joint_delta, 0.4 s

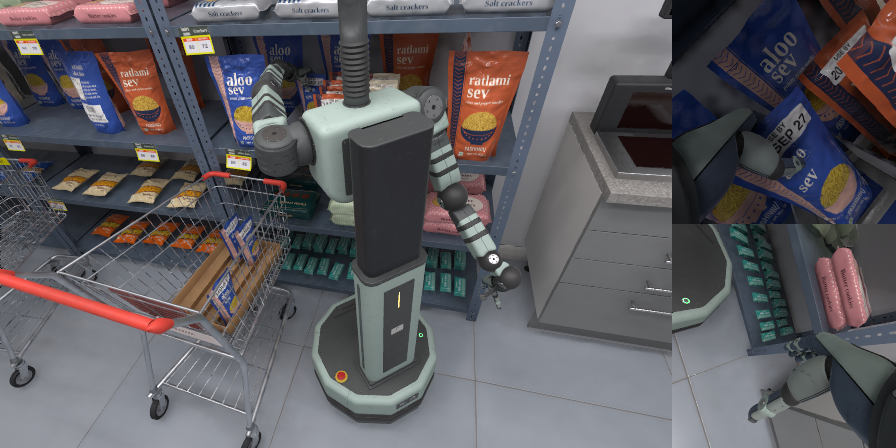R joints -16 12 8 44 16 84 28, -213 -355 563, -19 -13 -97, 94 -30 -15, 81, tips 13 -10 103, 18 89 104, 3 90 105, -11 90 102. L joints 99 -10 44 26 -9 -33 -44, 694 -133 1069, 16 -40 -90, -55 73 -42, 27, tips 13 -19 105, 18 -59 105, 3 -59 105, -10 -60 102. Torso joints 755. Base. Camera -704 392 1631, 69 -28 -67, -44 -90 -8

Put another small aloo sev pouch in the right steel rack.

R500500500499500500500500 L599543495674527641544511t500505500i500494500m500494500r500494500 B500500500
